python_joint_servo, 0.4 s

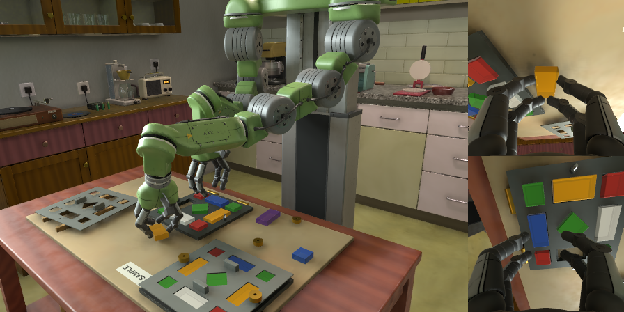R joints -22 -36 87 58 54 -140 81, 413 -64 69, 0 0 -100, 100 -9 0, 50, tips 18 -34 147, 18 33 147, -18 32 147, -18 -33 147. L joints -16 46 16 31 58 -114 -146, 622 -45 38, -12 -32 -94, 93 -35 0, 30, tips 19 23 146, 18 -23 146, -18 -9 142, -18 9 142. Torso joints 657. Base. Camera 1101 660 480, -71 -64 -30, -66 75 -3
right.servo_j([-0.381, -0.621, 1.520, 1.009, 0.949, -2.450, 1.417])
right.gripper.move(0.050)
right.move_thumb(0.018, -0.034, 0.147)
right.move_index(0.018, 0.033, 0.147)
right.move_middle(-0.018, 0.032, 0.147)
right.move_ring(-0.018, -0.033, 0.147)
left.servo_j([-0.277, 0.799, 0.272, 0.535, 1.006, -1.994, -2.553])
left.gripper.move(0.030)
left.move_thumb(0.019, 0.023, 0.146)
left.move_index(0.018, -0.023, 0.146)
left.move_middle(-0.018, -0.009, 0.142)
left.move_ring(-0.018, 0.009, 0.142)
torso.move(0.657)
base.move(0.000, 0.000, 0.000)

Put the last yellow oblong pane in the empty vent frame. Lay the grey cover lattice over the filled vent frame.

right.servo_j([-0.139, -0.397, 1.447, 0.841, 0.921, -2.417, 1.539])
right.gripper.move(0.103)
right.move_thumb(0.018, -0.061, 0.147)
right.move_index(0.018, 0.061, 0.147)
right.move_middle(-0.018, 0.061, 0.147)
right.move_ring(-0.018, -0.061, 0.147)
left.servo_j([-0.295, 0.615, 0.419, 0.751, 1.094, -2.146, -2.226])
left.gripper.move(0.015)
left.move_thumb(0.019, 0.011, 0.143)
left.move_index(0.018, -0.006, 0.141)
left.move_middle(-0.018, -0.007, 0.141)
left.move_ring(-0.018, 0.007, 0.141)
torso.move(0.662)
